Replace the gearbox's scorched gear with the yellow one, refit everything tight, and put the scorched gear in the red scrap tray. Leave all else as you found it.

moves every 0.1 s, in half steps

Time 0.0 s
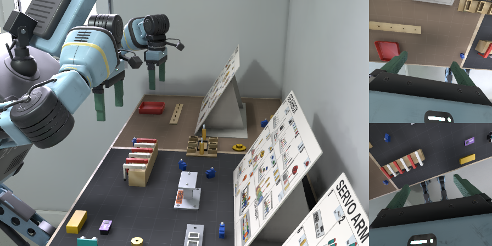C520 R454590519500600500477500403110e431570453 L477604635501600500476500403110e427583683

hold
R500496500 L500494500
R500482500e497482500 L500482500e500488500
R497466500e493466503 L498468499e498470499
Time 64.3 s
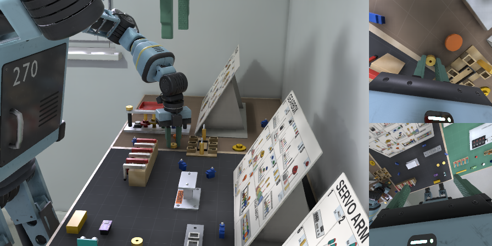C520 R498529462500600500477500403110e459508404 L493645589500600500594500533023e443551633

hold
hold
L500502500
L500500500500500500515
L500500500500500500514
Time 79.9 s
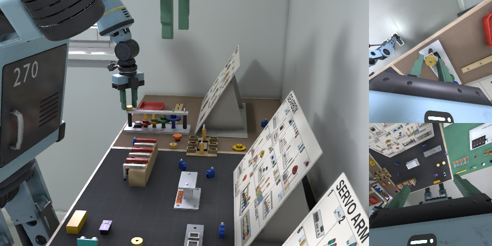C520 R498529462500600500477500403110e460508404 L451626632500600500584500555034e419500635

L500500500499608502500
L500500500499608502500
L500500500499608502500
L500500500498608499500e504498498
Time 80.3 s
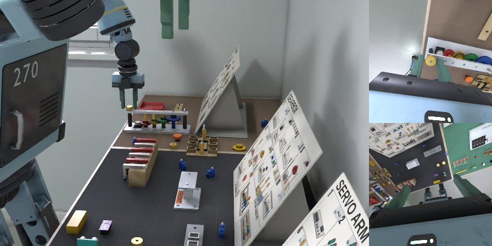C520 R498529462500600500477500403110e460508404 L451626632500600500597501477034e422499635

L500500500498608499500
L500500500499610502500
L500500500499610502500
L500500500500608500500
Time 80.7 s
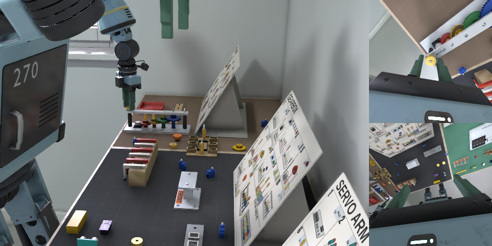C520 R498529462500600500477500403110e460508404 L450626632500600499549500413034e423498634

L502500501500608500500
L500500500500608500500
L500500500499608502500
L500498500499610502500
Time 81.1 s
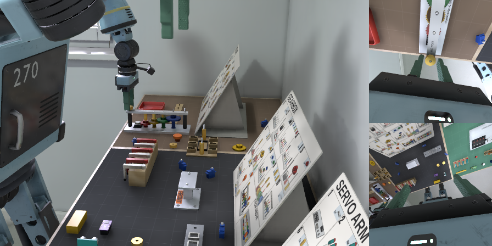C520 R498529462500600500477500403110e460508404 L451626632500600500470500405034e426497633

L500500500500608500500
L500500500500608500500
L500500500500608500500
L500500500500608500500e503498500
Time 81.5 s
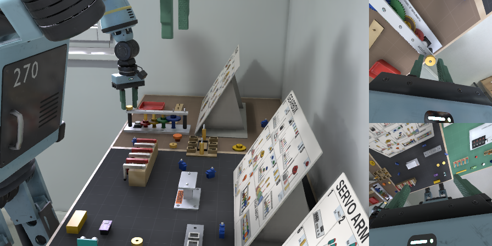C520 R498529462500600500477500403110e460508404 L451625632500600500410500457034e428496633

L500500500499608502500
L500500500499608502500
L500500500500610500500
L502500501500610500500
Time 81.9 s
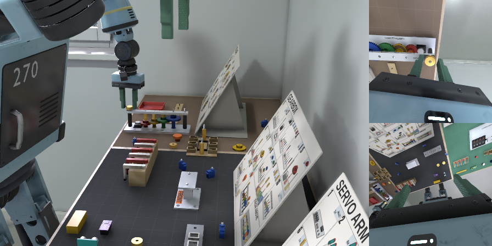C520 R498529462500600500477500403110e460508404 L451625632500600500407500538034e430496632

L500500500500608500500
L500500500500608500500
L500500500499608502500
L500500500499608502500
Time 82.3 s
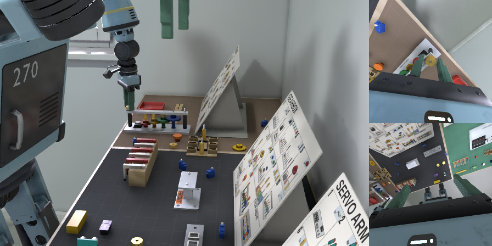C520 R498529462500600500477500403110e460508404 L451626632500600500464500593034e433495631

L500500500500602500500
L500500500500564500500
hold
L500500503500502500500
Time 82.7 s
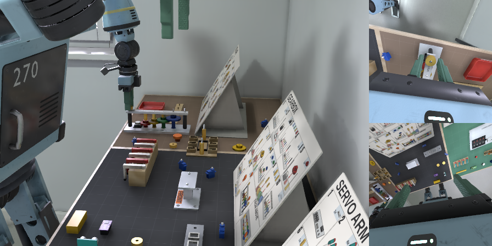C520 R498529462500600500477500403110e460508404 L451626632500600500512500599034e434495631

hold
L500500500
hold
L500500500500500500479
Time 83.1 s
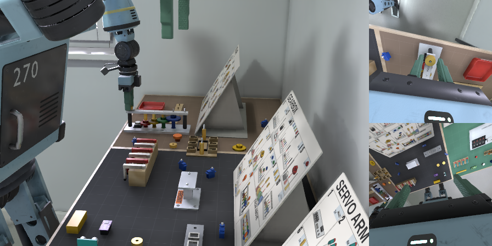C520 R498529462500600500477500403110e460508404 L451626632500600500512500599034e434495631

hold
L500500500
hold
L500500500500492500500
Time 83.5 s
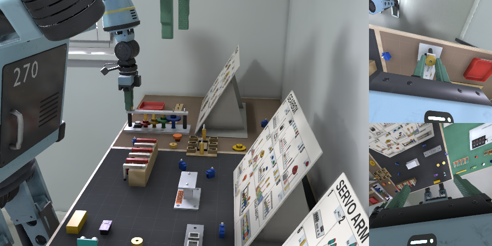C520 R498529462500600500477500403110e460508404 L451626632500600500512500599025e434495631

L500500500500454500500e489502505
L500500500500412500500
L500500500501394498500
L500500500501392498500
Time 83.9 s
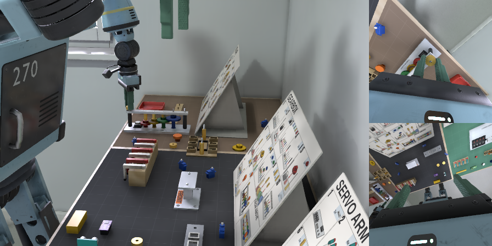C520 R498529462500600500477500403110e460508404 L451626632500600500450500586025e432495632

L500500500500392500500
L500500500500390500500e484504505
L500500500501390498500
L500500500501390498500
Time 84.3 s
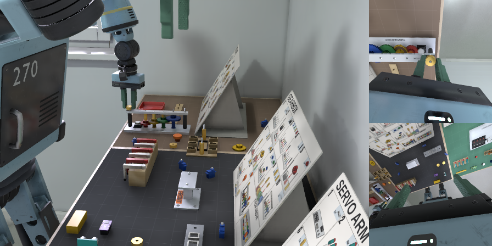C520 R498529462500600500477500403110e460508404 L451625632500600500402500522025e430496633

L500500500500390500500
L500500500500392500500
L500500500501392498500e485506504
L500500500501390498500
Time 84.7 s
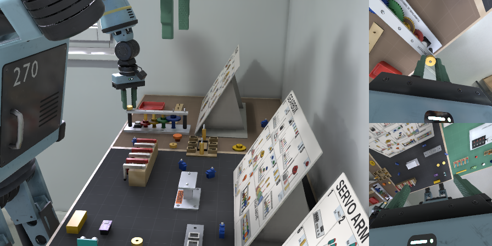C520 R498529462500600500477500403110e460508404 L451625632500600500418500443025e427497633

L500500500501390498500
L500500500501390498500
L499500502501390498500
L499500502501392498500
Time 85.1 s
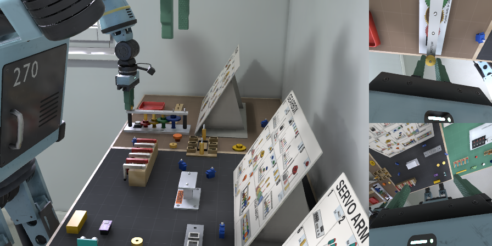C520 R498529462500600500477500403110e460508404 L451625632500600499487499401025e425497634

L497500500501392498500
L498500499503390500500
L498500499502390501500
L498500499500390500500
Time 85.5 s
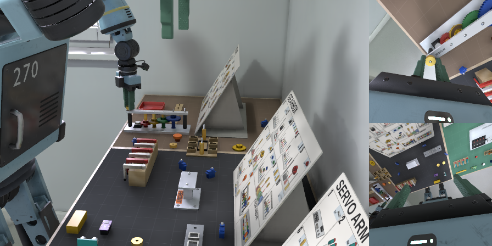C520 R498529462500600500477500403110e460508404 L451625632500600500564500423024e424498634

L498500499500390500500e485506504
L498500499500392500500
L498500499500392500500
L498500499500390500500
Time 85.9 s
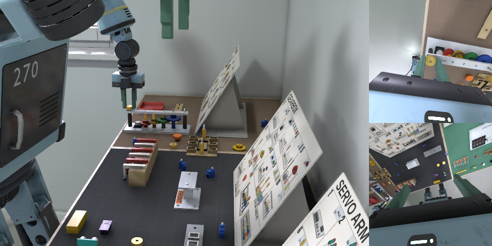C520 R498529462500600500477500403110e460508404 L451625632500600499600500495024e421499635

L498500499501390498500e488504503
L498500499503390500500
L498500499500390500500
L498500499500398500500
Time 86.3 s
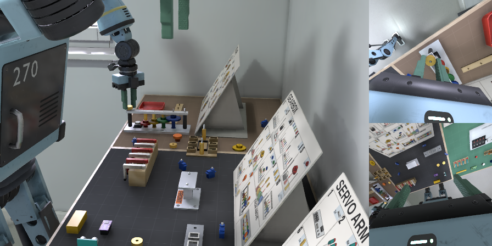C520 R498529462500600500477500403110e460508404 L451625632500600500572500570024e419500635

L498500499501436498500
hold
L498500499500496500500
hold
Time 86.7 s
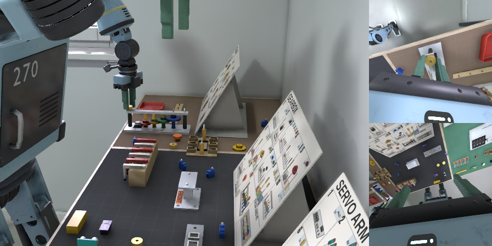C520 R498529462500600500477500403110e460508404 L451625632500600500557500582024e419500635

hold
L498500499500502500514
L498500499500502500509
hold
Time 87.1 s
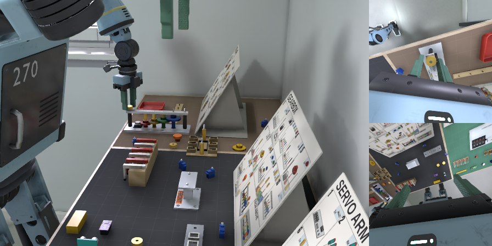C520 R498529462500600500477500403110e460508404 L451625632500600500557500582033e419500635

hold
L500500503500508500500
L499500502500546500500
L500500500500586500500e501498498
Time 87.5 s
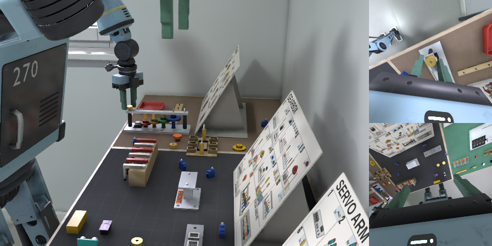C520 R498529462500600500477500403110e460508404 L450625632500600500575500566033e419500635

L501498498500604500500
L501500498499608502500
L502500501499610502500
L500500500500608500500
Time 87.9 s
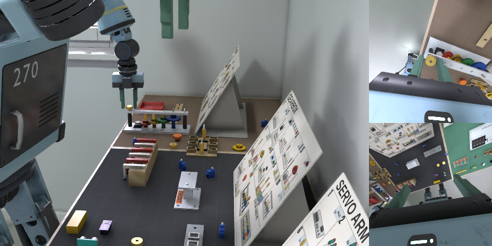C520 R498529462500600500477500403110e460508404 L451625632500600500600500491033e421499635

L500500500500608500500
L500500500499610502500e506498499
L500500500499610502500
L500500500500608500500
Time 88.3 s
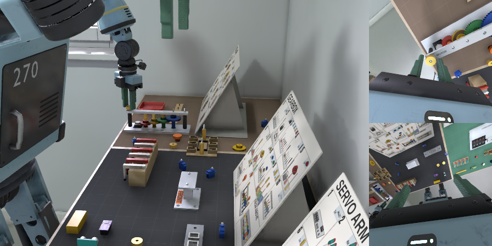C520 R498529462500600500477500403110e460508404 L451625632500600500561500420033e423498634

L500500500500608500500
L500500500499608502500
L500500500499608502500
L500500500500608500500
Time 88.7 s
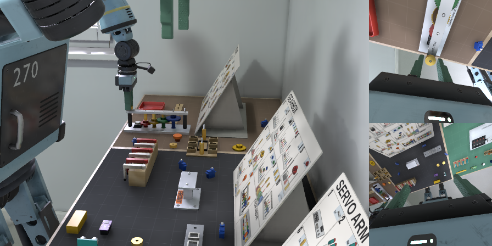C520 R498529462500600500477500403110e460508404 L451625632500600500483500401033e425497634

L500500500500608500500
L500500500499610502500e506498499
L502500501499610502500
L502500501500608500500
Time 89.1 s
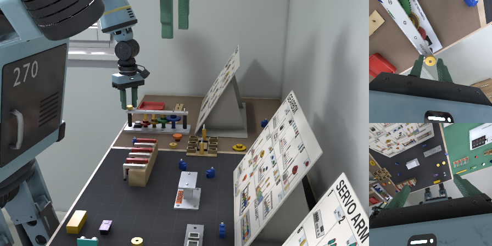C520 R498529462500600500477500403110e460508404 L451625632500600500416500446033e427497633

L500500500500608500500
L500500500500608500500
L500500500500608500500
L500500500499608502500
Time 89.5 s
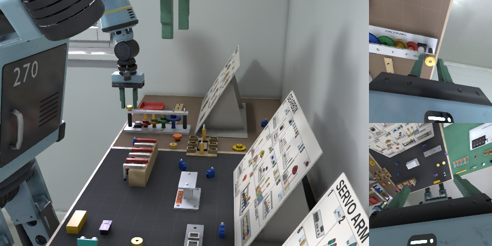C520 R498529462500600500477500403110e460508404 L451625632500600500403500524033e429496632

L500500500499610502500
L499500502500608500500
L500500500500608500500e503498500
L500500500500608500500
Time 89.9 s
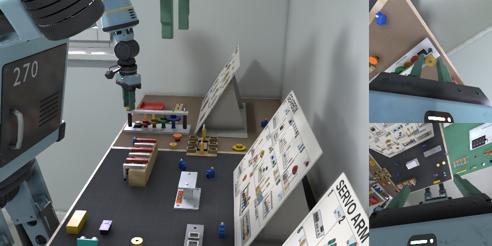C520 R498529462500600500477500403110e460508404 L451625632500600500452500588033e431495632

L500500500499608502500
L499500502499602502500
L502498501500564500500
hold
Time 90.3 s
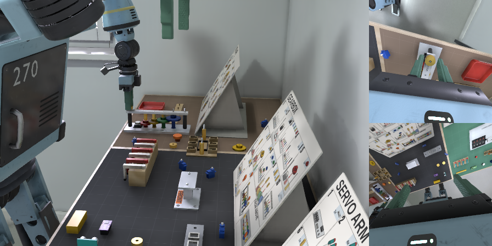C520 R498529462500600500477500403110e460508404 L451625632500600500509500600033e433495631

hold
hold
L500500500500500500479
hold
hold
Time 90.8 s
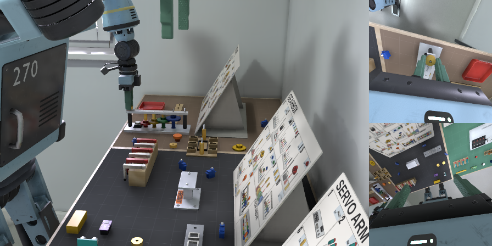C520 R498529462500600500477500403110e460508404 L451625632500600500509500600023e433495631

hold
L500500500500492500500
L500500500500454500500
L500500500500414500500e488504503
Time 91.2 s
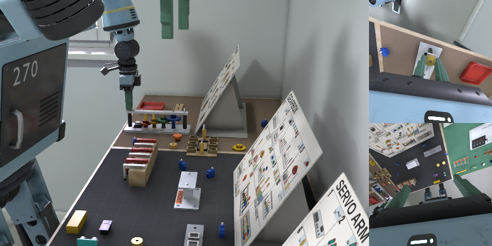C520 R498529462500600500477500403110e460508404 L451625632500600500494500600023e433495631

L500500500501396498500
L500500500501392498500
L500500500500390500500
L500500500500392500500e486504505
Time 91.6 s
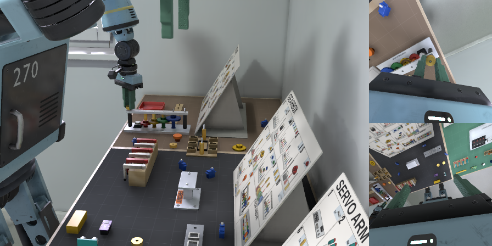C520 R498529462500600500477500403110e460508404 L451625632500600500431500572023e431495632

L500500500501392498500
L500500500501392498500
L499500502501392498500
L499500502500390500500
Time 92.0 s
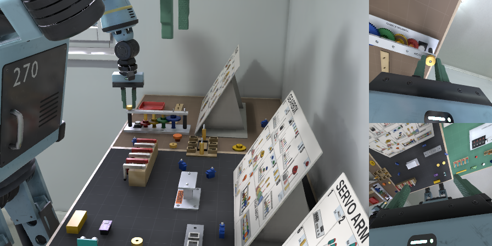C520 R498529462500600500477500403110e460508404 L451625632500600500401500489023e429496632

L499500502500390500500e486506505
L499500502501392498500
L499500502501392498500
L499500502503392500500
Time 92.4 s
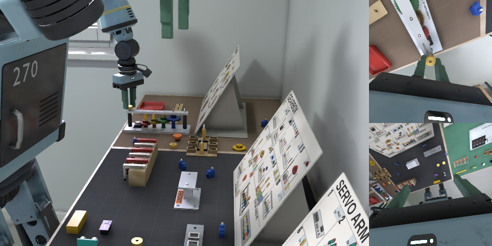C520 R498529462500600500477500403110e460508404 L451625632500600499441500419023e427496633

L499500502502392501500
L497500500501390498500e485506504
L497500500501390498500
L497500500500392500500
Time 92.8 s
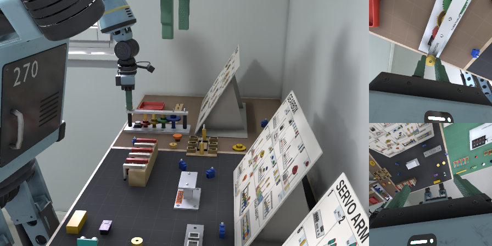C520 R498529462500600500477500403110e460508404 L451625632500600500519500402023e424497634

L498500499500392500500
L498502499500390500500
L498502499500390500500e488506503
L498502499500392500500
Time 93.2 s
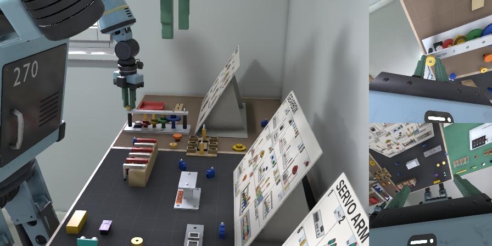C520 R498529462500600500477500403110e460508404 L451625632500600500585500447023e423498634

L498502499500392500500
L498502499500390500500
L498502499503390500500e488506503
L498502499503392500500
